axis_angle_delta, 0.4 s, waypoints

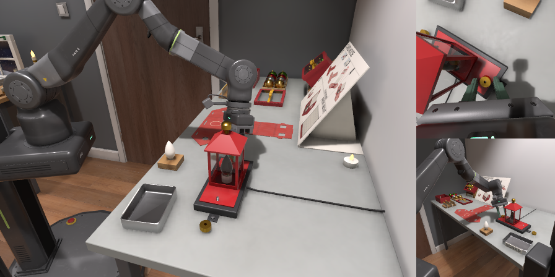R 659 -262 44, -13 -28 -95, -17 95 -26, 35. Base. Camera 520 -906 451, 9 88 -47, 99 -12 -4

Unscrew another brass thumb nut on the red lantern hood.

position: 0.0 0.0 0.0; rotation: 0.75 0.41 0.52 0.2; gripper: 2.0
